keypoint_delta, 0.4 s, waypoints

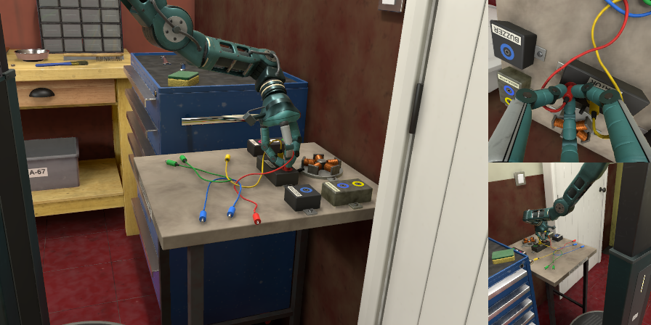R 116 392 1039, 22 96 -18, -15 22 96, 7, tips 0 -13 151, 10 6 151, -10 6 150. Base. Camera 1246, 1 36 93, 100 -3 0

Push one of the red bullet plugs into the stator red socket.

R499513499502495477494505522t500530479i466480468m534481469 B500500500
